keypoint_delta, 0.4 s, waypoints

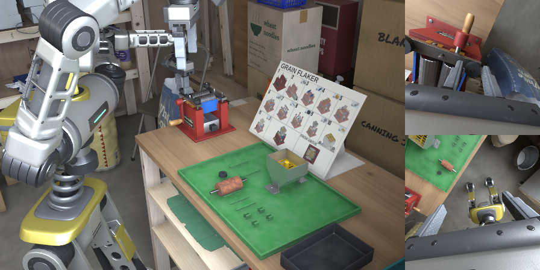R -50 311 968, 0 100 0, -18 0 -98, 110. L -111 654 1605, 0 100 0, -61 0 79, 38. Base. Camera 817, -2 48 88, 100 5 0

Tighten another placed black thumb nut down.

R500501501 L500501501480500483521499516 B500500500
